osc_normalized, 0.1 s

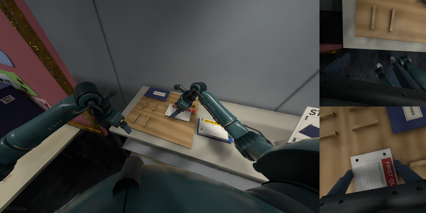R 541 -207 36, 25 40 -88, 84 -54 -1, 104. L 423 105 123, 16 -13 -98, -65 -76 0, 110. Base. Camera 109 -17 520, 70 -15 -70, -21 -98 0

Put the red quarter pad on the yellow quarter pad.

[0.000, 0.000, 0.023, 0.000, 0.000, 0.000, -0.73, 0.000, 0.000, 0.000, 0.000, 0.000, 0.000, -1.00, 0.000, 0.000, 0.000]
